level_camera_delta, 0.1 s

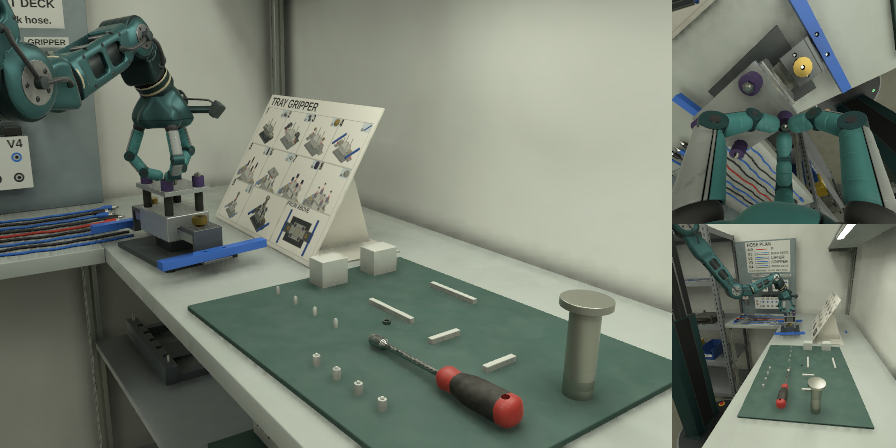R -288 216 1102, 1 100 0, -45 0 -89, 13, tips 0 -15 136, 12 7 136, -13 7 136. Base. Camera 361, 0 26 97, 100 0 0

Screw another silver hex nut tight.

R500500500500499500499t500500500i500500500m501500500 B500500500
